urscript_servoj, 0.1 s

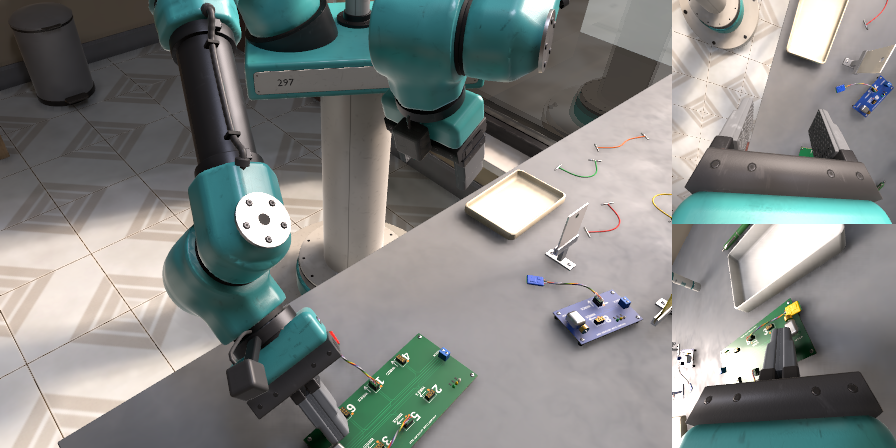R joints 0 68 51 42 28 128, 902 -144 29, 60 55 -59, 36 -84 -41, 0. L joints -17 57 66 152 -85 -18, 649 5 148, -25 26 -93, 74 67 -1, 70. Camera 1187 -170 545, -74 7 -67, 10 99 0
servoj([0.0084, 1.1937, 0.8888, 0.7357, 0.4909, 2.2420]) # right
rq_move(255) # right
servoj([-0.3044, 1.0002, 1.1562, 2.6557, -1.4768, -0.3169]) # left
rq_move(66) # left

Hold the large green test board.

servoj([0.0049, 1.2037, 0.8810, 0.7361, 0.4881, 2.2441]) # right
